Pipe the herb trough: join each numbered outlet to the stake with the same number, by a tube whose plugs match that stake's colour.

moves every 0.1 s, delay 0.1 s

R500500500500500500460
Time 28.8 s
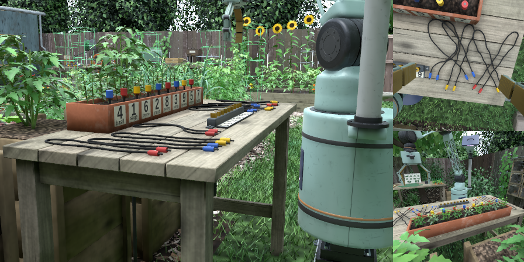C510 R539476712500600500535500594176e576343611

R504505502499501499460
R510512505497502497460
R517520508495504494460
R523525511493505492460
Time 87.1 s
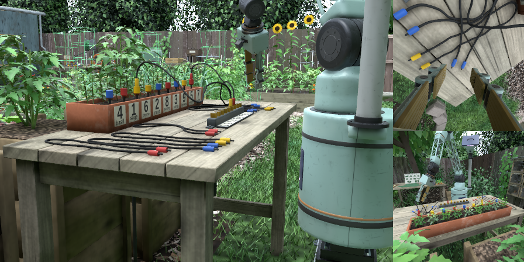C510 R563518705516587546455465582058e573343610

R502516515498510483500
R502518512497511483500
R501518509496511484500
R501518507494511485500
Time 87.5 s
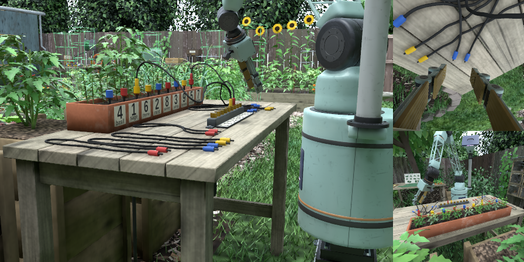C510 R564524712543582538462478590058e557356623

R502517505493510486500
R502516504494509488500
R501512502495507490500
R500510501496505493500
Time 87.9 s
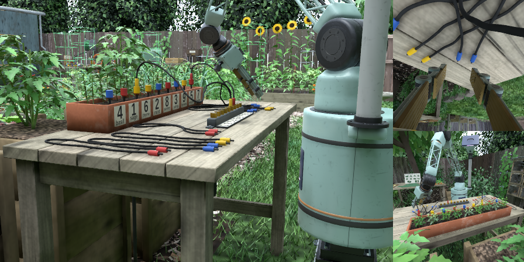C510 R565532715565574520475496597058e544375639

R500506501498503496500
hold
hold
hold
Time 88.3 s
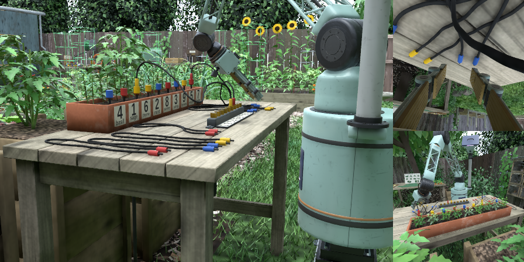C510 R565534715569571515479500598058e542379642

R500508501500500500469
R500515501
R500518501
R500515500
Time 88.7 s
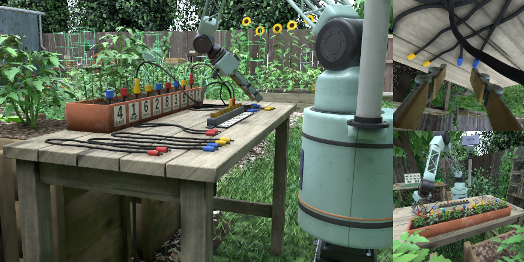C510 R565537715569571515479500598057e541381643

R500511500
R500508500
hold
R500501500
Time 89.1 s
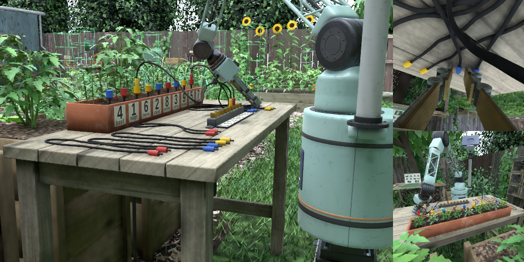C510 R565542715569570515479500598027e539385646

R500501500500500500490
R500501500500500500490
R500501500500500500490
R501501500500500500482
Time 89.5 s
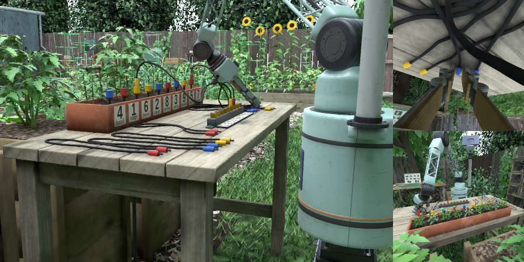C510 R565542715569570515479500598017e539385646

hold
R500500500
R500500500
hold
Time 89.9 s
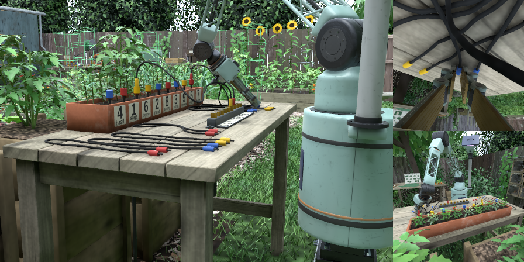C510 R565543715569570515479500598011e539385646

hold
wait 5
R499493500502498504500
R498486500505495509500
R496480500506493513500
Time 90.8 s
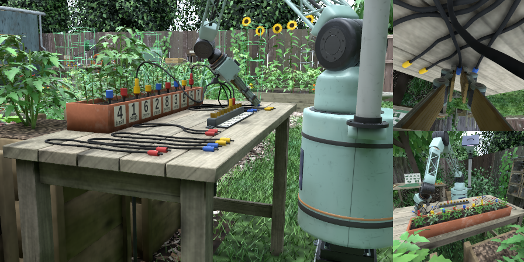C510 R565540715565573520476495597011e542379642

R494478501507491515500
R491475499507491516500
R488475498507491516500
R484476496506491516500
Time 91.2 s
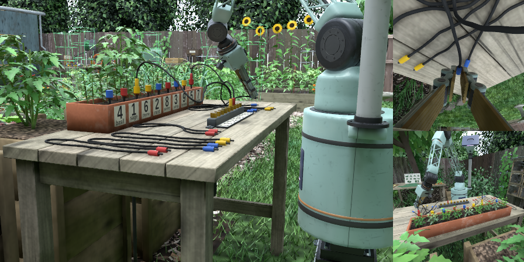C510 R562531715547581535466480592011e551365632

R480478494505491516500
R476479491504491517500
R474482488503490517500
R473484484501490518500
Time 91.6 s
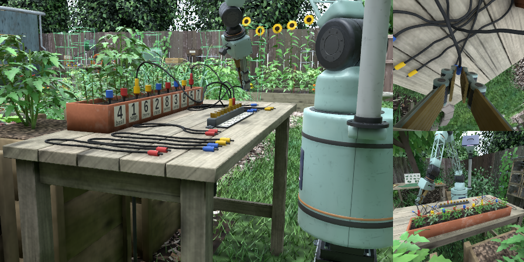C510 R552521712522586546461464585011e562351617

R472485481499491518500
R473486477497491518500
R475488473495491518500
R479490469493492519500
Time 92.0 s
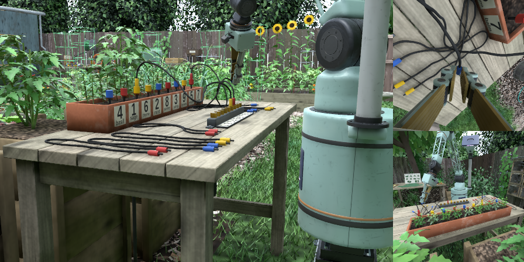C510 R539513702490588546460454580011e573340603

R483493465492492518500
R489494464490491517500
R494496461489491516500
R500500457486490514500
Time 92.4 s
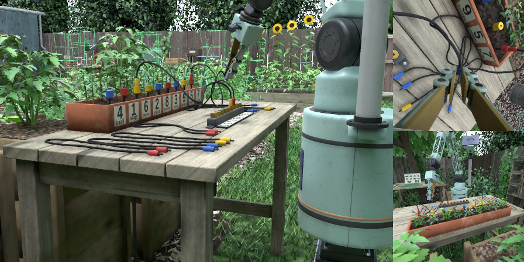C510 R534509685465588533462455581011e583336598

R502498462486490513500
R507502462484490510500
R510504464483489509500
R512508468482489507500
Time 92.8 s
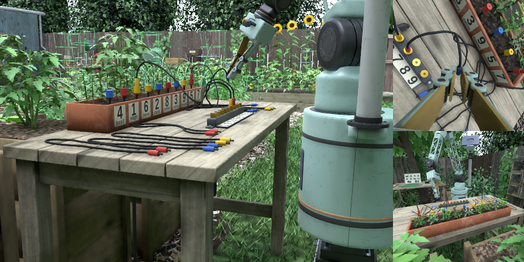C510 R536509668448585509457465583011e591336601

R513512472482489505500
R511516476482490504500
R511520480482490503500
R509524485482490502500
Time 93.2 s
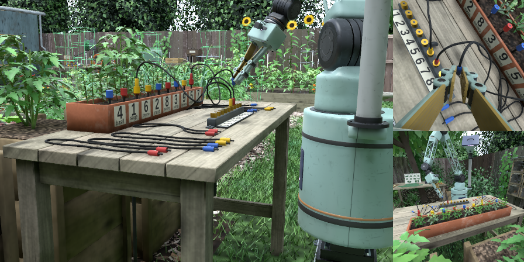C510 R541515656443580480447483583011e595344616

R506526490482490502500
R502525496485492502500
R500522501489494502500
R500512501495497501500
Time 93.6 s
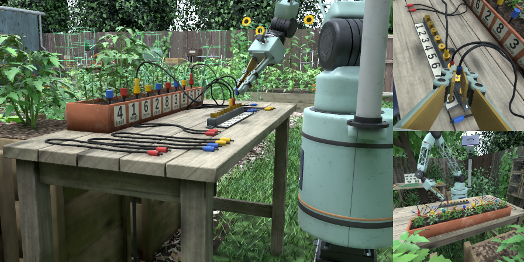C510 R543524653445572458438499579011e594355634

R500505501
hold
hold
hold
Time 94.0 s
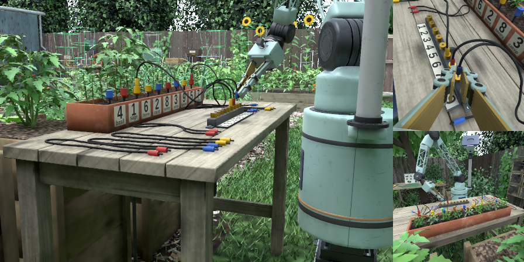C510 R543526654445571455437500578011e594360639

R499503500
R499507500
R499508501
R500507501
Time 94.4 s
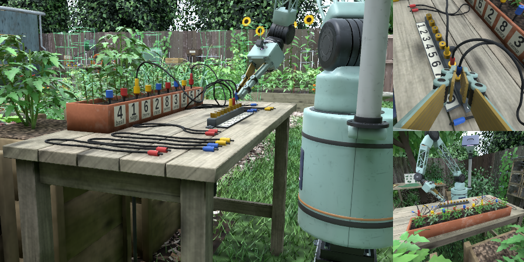C510 R542528654445571455437500577011e593361640

R500506500
R500505499
hold
R500503500501500499500
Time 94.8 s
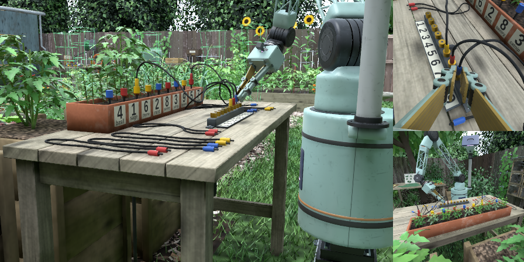C510 R542530654445570455437500578011e594363643

hold
hold
hold
R500506500
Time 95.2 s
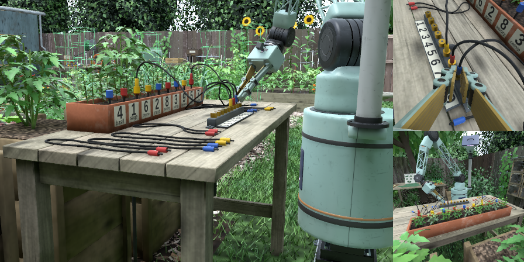C510 R542530654445571456437500578011e593363642

R500510499
R499514499501500498500
R499517499502500497500
R498517499
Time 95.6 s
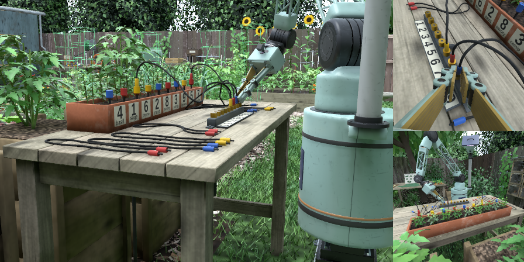C510 R542531654444570455437499578011e594364644

hold
R499512498502500496500
hold
R499511498
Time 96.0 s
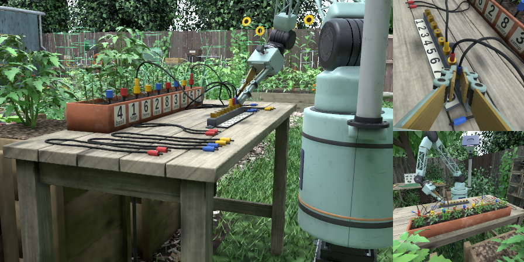C510 R542532654444570456437499578011e594365644

R499506499501499498500
R500502499
R500500500501500499500
R500499500
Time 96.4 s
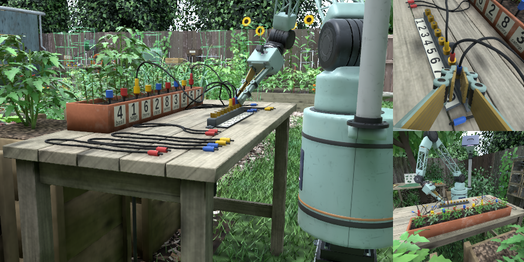C510 R542532654445571456437500578011e593364644

R500499500500500500500
hold
hold
R500499500499500500516
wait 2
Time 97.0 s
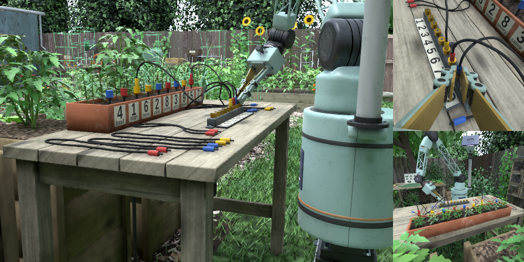C510 R542532654445571455437500578012e593364644

hold
hold
hold
R502498501
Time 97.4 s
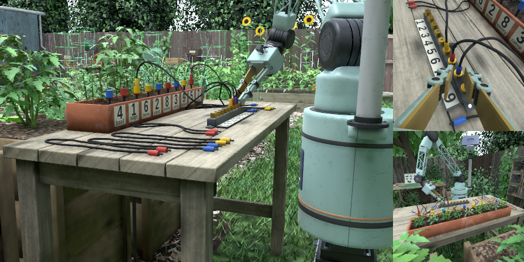C510 R542532654445571455437500578027e593364644

R506493504
R512486509
R517478514
R518473516502501500500
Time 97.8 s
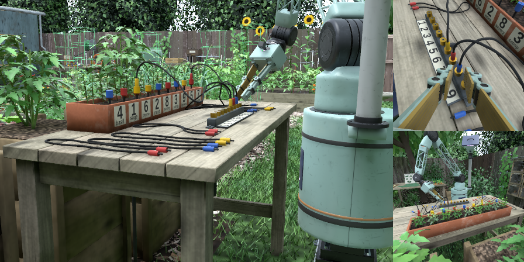C510 R546527657445571455437500578027e595362642

R516471516506502499500
R513472516510504499531
R510474517513506498500
R509479519515508497500
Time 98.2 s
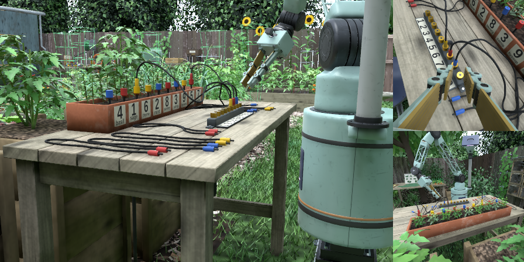C510 R553515664444576466441492580028e601353631

R508484521517508497500
R506490524517508496500
R505495526517509495500
R504500527517509494500
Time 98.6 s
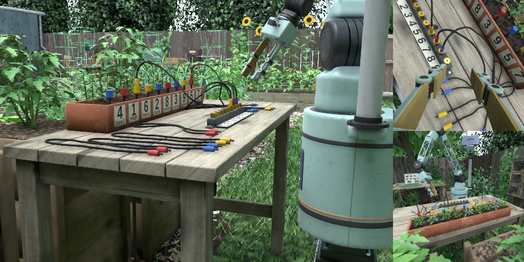C510 R556509675446584496451473583058e603341611

R504503528516509493500
R504505530516509491500
R505506530515509489500
R504507531514509487500
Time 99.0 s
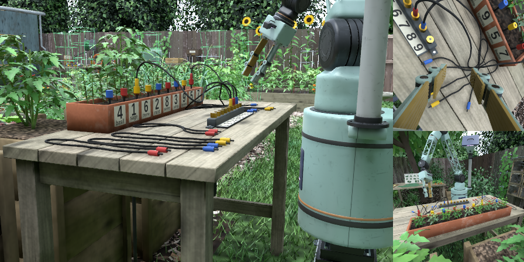C510 R558510688457588521457460581058e599338605

R504508532513509486500
R504507532512508485500
R504507532511507483500
R503507532509506482500
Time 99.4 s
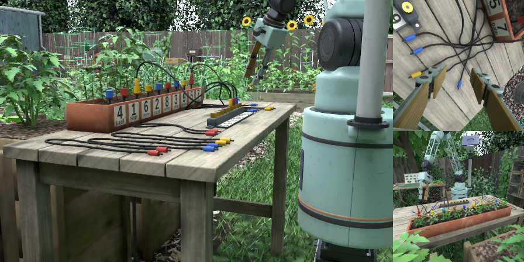C510 R560513700475589537458455579058e593338605

R503507531508505481500
R503507530507506481500
R501508528505507481500
R500510525503507481500
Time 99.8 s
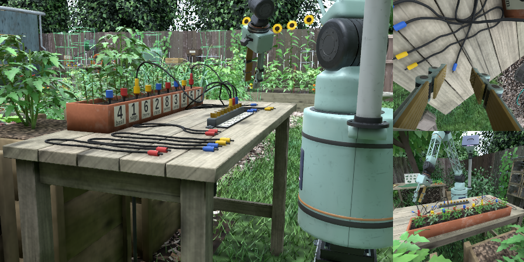C510 R562518713502588547453459578058e581343611

R500513521502508481500
R501515518500509481500
R500516515499509482500
R500517511497509482500
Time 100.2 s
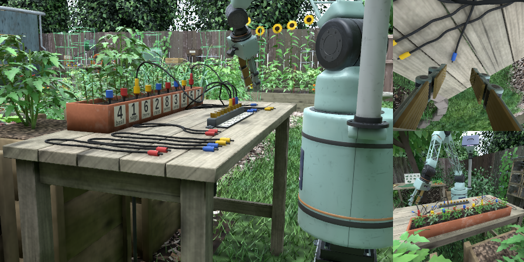C510 R562524722534583544453474585058e562356625

R500517508496509483500
R500517506495509484500
R501515505495509485500
R500514503495508487500
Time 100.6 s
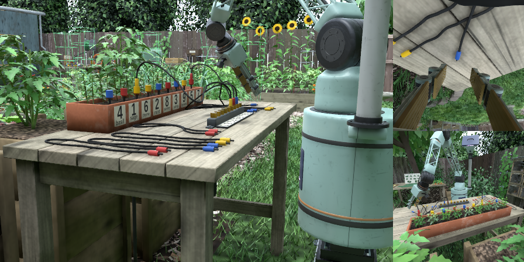C510 R563530725557576531461492592058e548371637

R500512502495506489500
R500508502497504493500
hold
hold
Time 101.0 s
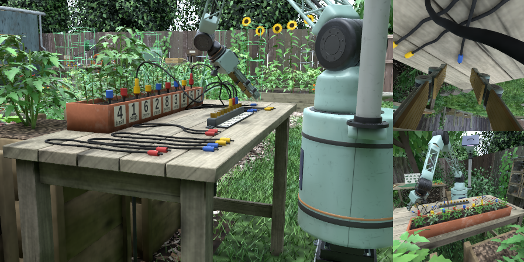C510 R563534726567571522468501595058e543380643

hold
hold
R500500500
R500504500500500500469
R500511500500499499500
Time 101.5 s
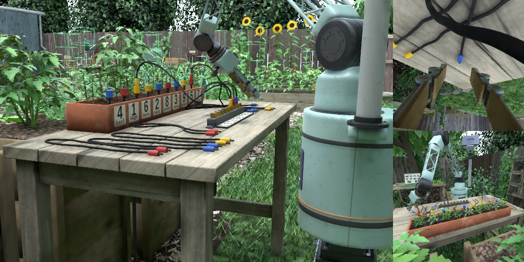C510 R563534725566571523467500594058e542380644

R500517501
R500517500500499500500
R500514500
R500509500
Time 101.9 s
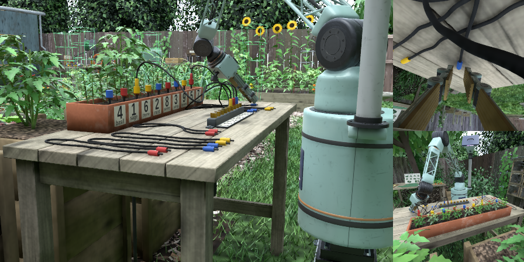C510 R563540726567570524466500594027e540384646

R500505500500499500500
hold
hold
hold
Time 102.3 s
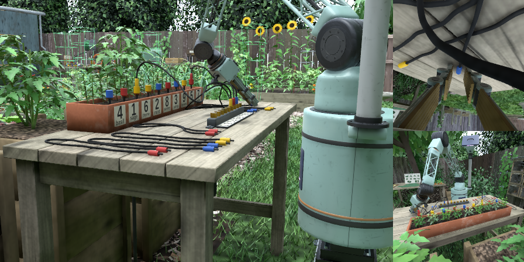C510 R563542726567570524465500594027e540385647

R500501500500500500473
hold
hold
hold
hold
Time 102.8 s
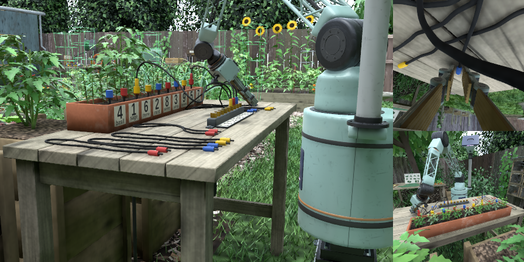C510 R563542726567570525465500594012e540385647

hold
hold
hold
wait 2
R500491500502499503500
